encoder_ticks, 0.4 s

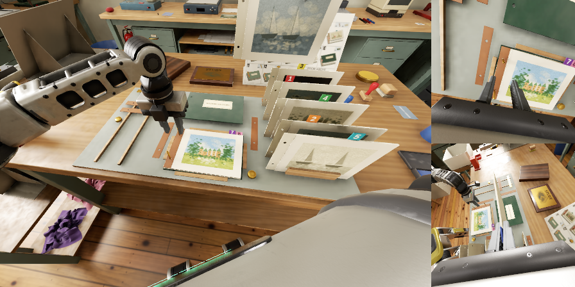R joints 111 65 -80 62 -54 97 -50, 494 -387 371, 31 64 -70, 88 -48 -5, 3. L joints 79 11 -79 83 79 -94 -135, 456 -17 94, 1 -5 -100, -45 -89 4, 33. Torso joints 427. Base. Head -20 52. Camera 110 -26 433, 58 -21 -79, -34 -94 0
3315,2791,1133,2758,1432,3149,1479,3,2951,2169,1144,2996,2944,977,507,33,427,0,0,2048,1820,2639

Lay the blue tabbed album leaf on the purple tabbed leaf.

3282,2779,1129,2765,1496,3157,1578,0,2900,2232,1193,3121,2892,1088,643,33,427,0,0,2048,1820,2639
